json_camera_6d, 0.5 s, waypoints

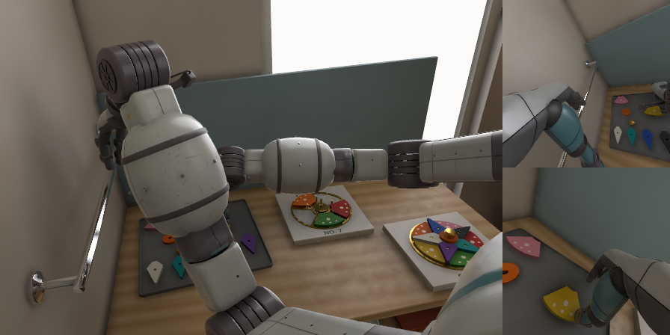R -90 135 1135, 6 86 51, -26 -48 84, 41, tips 21 16 153, 22 101 154, 9 54 93. L -236 4 744, 5 86 50, 74 30 -60, 119, tips 21 14 152, 30 -130 154, 6 -130 154. Base. Camera 723, -5 -86 -50
{"right": {"position": [-0.090, 0.135, 1.135], "rotation": [-0.964, 0.182, -0.192, -0.257, -0.483, 0.837], "gripper": 0.041, "thumb": [0.021, 0.016, 0.153], "index": [0.022, 0.101, 0.154], "middle": [0.009, 0.054, 0.093]}, "left": {"position": [-0.236, 0.004, 0.744], "rotation": [0.667, -0.403, 0.627, 0.743, 0.301, -0.597], "gripper": 0.119, "thumb": [0.021, 0.014, 0.152], "index": [0.030, -0.130, 0.154], "middle": [0.006, -0.130, 0.154]}, "base": [0.000, 0.000, 0.000]}

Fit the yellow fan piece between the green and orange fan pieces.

{"right": {"position": [-0.110, 0.152, 1.109], "rotation": [-0.964, 0.183, -0.192, -0.258, -0.483, 0.837], "gripper": 0.041, "thumb": [0.021, 0.016, 0.153], "index": [0.022, 0.101, 0.154], "middle": [0.009, 0.054, 0.092]}, "left": {"position": [-0.236, 0.004, 0.744], "rotation": [0.667, -0.403, 0.627, 0.743, 0.300, -0.598], "gripper": 0.119, "thumb": [0.021, 0.013, 0.152], "index": [0.030, -0.130, 0.154], "middle": [0.006, -0.130, 0.154]}, "base": [-0.001, 0.000, 0.000]}
